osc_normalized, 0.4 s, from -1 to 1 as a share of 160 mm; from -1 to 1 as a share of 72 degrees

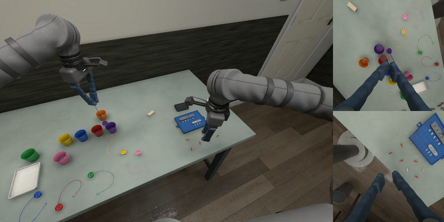R 399 -233 163, 1 1 -100, 93 -36 1, 20. L 570 203 264, -2 0 -100, -94 33 2, 0. Camera 99 -14 648, 68 -12 -72, -17 -98 0

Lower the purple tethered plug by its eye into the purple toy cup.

[0.001, -0.017, -0.002, 0.000, 0.000, 0.000, 0.68, 0.222, 0.037, -0.005, 0.000, 0.000, 0.000, 1.00]
